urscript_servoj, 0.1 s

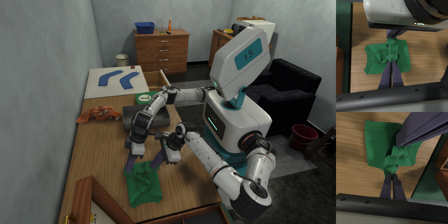R joints 105 -10 -88 50 87 -86 -119, 587 96 904, 32 7 -94, 1 100 7, 7. L joints 112 44 -92 120 87 -76 82, 474 106 907, 45 -20 -87, 1 -97 23, 4. Torso joints 196. Base. Camera 567 648 1592, -22 -78 -58, -97 25 2
servoj([1.8262, -0.1686, -1.5334, 0.8700, 1.5169, -1.5048, -2.0727]) # right
rq_move(241) # right
servoj([1.9561, 0.7699, -1.6126, 2.0946, 1.5136, -1.3225, 1.4375]) # left
rq_move(246) # left
set_torso([0.196])
set_base([0.000, 0.000, 0.0000])

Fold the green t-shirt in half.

servoj([1.7950, -0.2111, -1.5513, 0.8568, 1.4799, -1.4599, -2.0400]) # right
rq_move(239) # right
servoj([1.9188, 0.8411, -1.6320, 2.1307, 1.4757, -1.2942, 1.4354]) # left
rq_move(252) # left
